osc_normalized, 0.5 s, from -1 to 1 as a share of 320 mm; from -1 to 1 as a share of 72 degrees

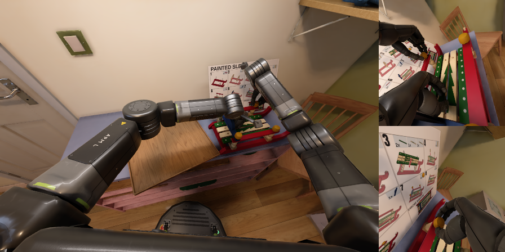R 619 -322 140, 0 1 -100, 34 -94 -1, 21, tips 13 29 124, 23 66 125, 6 64 125, -10 43 56, -22 42 51. L 499 -211 79, 0 1 -100, -73 68 0, 16, tips 16 -32 124, 24 -62 125, 6 -62 125, -10 -40 66, -21 -39 60. Base. Head 3 49. Camera 88 2 580, 63 4 -78, 5 -100 0

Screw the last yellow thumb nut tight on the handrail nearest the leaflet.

[-0.005, -0.002, -0.001, -0.001, -0.001, 0.226, 0.48, -0.004, -0.039, 0.009, 0.004, 0.025, 0.005, -0.001, 0.024, 0.006, 0.000, 0.000, 0.000, 0.000, 0.000, 0.000, 0.000, 0.000, 0.000, 0.000, 0.000, 0.000, 0.37, 0.000, 0.000, 0.000, -0.003, -0.004, 0.001, 0.000, 0.000, 0.000, 0.000, 0.000, 0.000, 0.000, 0.000, 0.000, 0.000, 0.000, 0.000, 0.000, 0.000]
